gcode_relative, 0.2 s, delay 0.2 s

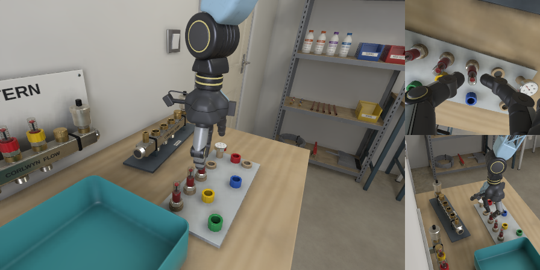R 643 -4 82, 0 0 -100, 40 -92 1, 26, tips 0 -26 176, 30 125 157, 0 24 178, -30 124 157. Camera 383 385 378, 50 -74 -45, -80 -59 7

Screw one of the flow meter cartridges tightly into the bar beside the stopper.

G91 G1 X0.0 Y0.0 Z0.0 A0.0 B0.0 C0.0 S16.5
M100 (thumb) 0.0 4.0 0.0
M100 (middle) 0.0 -3.0 0.0
